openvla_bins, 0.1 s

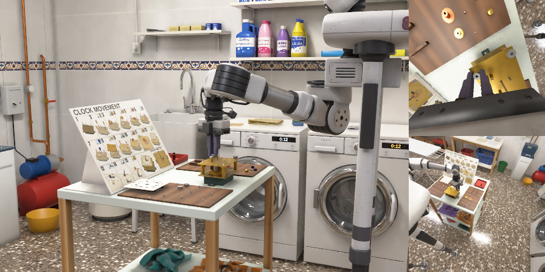R 33 60 1652, 0 99 16, 75 10 -65, 15. Base. Camera 403, 0 -99 -16

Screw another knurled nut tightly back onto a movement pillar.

128 128 128 126 171 135 0 128 128 128
